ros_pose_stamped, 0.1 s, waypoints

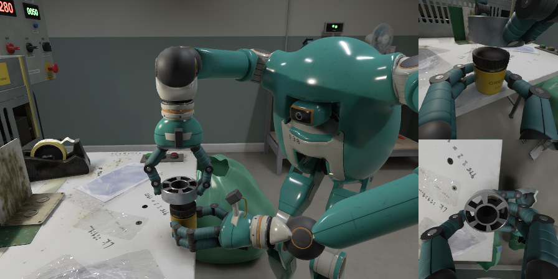R 625 -51 103, 1 0 -100, -76 65 -1, 66, tips 0 -45 145, 12 39 146, -12 37 146. L 628 -37 27, 34 -93 -14, -94 -34 1, 45, tips 0 33 145, 12 -28 147, -12 -29 147. Camera 950 335 381, -69 -65 -33, -68 73 -1
right_pose: {position: {x: 0.6247, y: -0.0507, z: 0.1029}, orientation: {x: -0.420, y: 0.908, z: -0.002, w: 0.004}}
right_gripper: {position: 0.0656}
right_thumb: {thumb_x: 0.0000, thumb_y: -0.0447, thumb_z: 0.1452}
right_index: {index_x: 0.0115, index_y: 0.0387, index_z: 0.1463}
right_middle: {middle_x: -0.0115, middle_y: 0.0374, middle_z: 0.1461}
left_pose: {position: {x: 0.6281, y: -0.0367, z: 0.0271}, orientation: {x: 0.619, y: -0.430, z: 0.537, w: 0.378}}
left_gripper: {position: 0.0449}
left_thumb: {thumb_x: 0.0000, thumb_y: 0.0335, thumb_z: 0.1450}
left_index: {index_x: 0.0115, index_y: -0.0284, index_z: 0.1466}
left_middle: {middle_x: -0.0115, middle_y: -0.0287, middle_z: 0.1465}

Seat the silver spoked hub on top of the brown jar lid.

right_pose: {position: {x: 0.6251, y: -0.0391, z: 0.0889}, orientation: {x: -0.420, y: 0.908, z: -0.002, w: 0.006}}
right_gripper: {position: 0.0506}
right_thumb: {thumb_x: 0.0000, thumb_y: -0.0162, thumb_z: 0.1394}
right_index: {index_x: 0.0115, index_y: 0.0137, index_z: 0.1413}
right_middle: {middle_x: -0.0115, middle_y: 0.0150, middle_z: 0.1414}
left_pose: {position: {x: 0.6281, y: -0.0366, z: 0.0271}, orientation: {x: 0.622, y: -0.426, z: 0.539, w: 0.375}}
left_gripper: {position: 0.0311}
left_thumb: {thumb_x: 0.0000, thumb_y: 0.0066, thumb_z: 0.1359}
left_index: {index_x: 0.0115, index_y: -0.0079, index_z: 0.1399}
left_middle: {middle_x: -0.0115, middle_y: -0.0056, middle_z: 0.1387}
